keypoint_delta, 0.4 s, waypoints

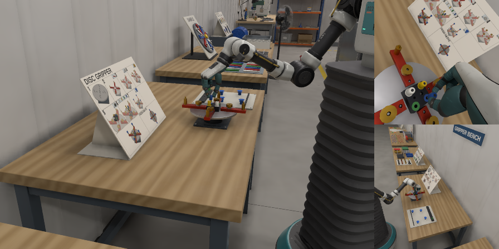R 103 390 1348, 0 100 0, -95 0 -31, 3, tips 15 33 124, 16 57 125, 7 45 63, -10 42 56, -22 41 51. Base. Camera 1327, 0 36 93, 100 -1 0

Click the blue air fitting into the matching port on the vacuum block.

R500509500494500498503500501t501510497i501490497r500500500l500500500 B500500500
